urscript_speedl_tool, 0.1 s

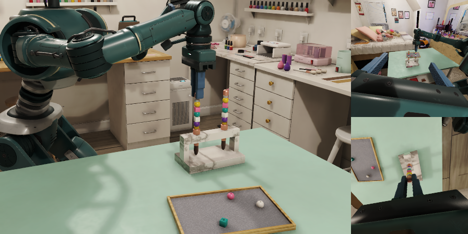R 60 258 966, 0 100 0, -39 0 92, 14. L 50 48 1511, 16 10 -98, -97 22 -14, 110. Base. Camera 470, 0 32 95, 100 0 0

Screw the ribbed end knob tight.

speedl(in_tool([0.000, 0.001, 0.005, 0.01, 0.00, 0.08]), a=5) # right
rq_move(232) # right
speedl(in_tool([0.000, 0.000, 0.000, 0.00, 0.00, 0.00]), a=5) # left
rq_move(0) # left
set_base([0.000, 0.000, 0.00])
